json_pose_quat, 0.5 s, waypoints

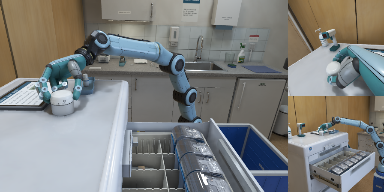R 830 604 1280, -19 75 -63, 95 31 9, 54, tips 22 20 148, 30 91 149, 9 92 149, -12 50 67, -26 50 61. Camera 617 1155 1515, -5 -92 -39, -100 4 3
{"arm": {"position": [0.830, 0.604, 1.280], "rotation": [0.322, -0.516, -0.742, -0.282], "gripper": 0.054, "thumb": [0.022, 0.020, 0.148], "index": [0.030, 0.091, 0.149], "middle": [0.009, 0.092, 0.149], "ring": [-0.012, 0.050, 0.067], "little": [-0.026, 0.050, 0.061]}}

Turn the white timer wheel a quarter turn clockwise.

{"arm": {"position": [0.829, 0.606, 1.266], "rotation": [0.255, -0.671, -0.608, -0.339], "gripper": 0.039, "thumb": [0.020, 0.053, 0.140], "index": [0.027, 0.073, 0.145], "middle": [0.007, 0.074, 0.144], "ring": [-0.012, 0.050, 0.066], "little": [-0.025, 0.049, 0.061]}}
